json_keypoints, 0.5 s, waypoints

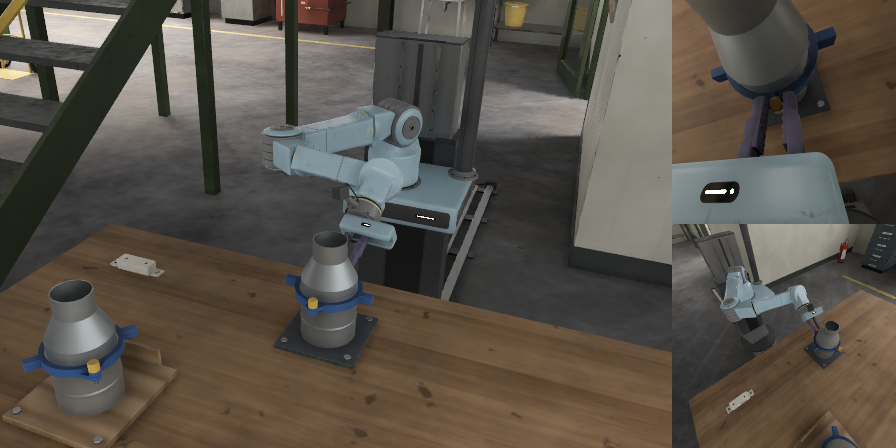R 742 88 121, 86 -12 -50, -14 -99 -1, 18. Camera 1678 415 706, -83 -30 -46, -35 93 3
{"arm": {"points": [639.0, 102.3, 181.5, 744.4, 107.1, 121.3, 739.3, 69.8, 121.1]}}

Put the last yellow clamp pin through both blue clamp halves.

{"arm": {"points": [621.9, 101.8, 194.0, 727.4, 106.6, 133.9, 722.2, 69.3, 133.6]}}
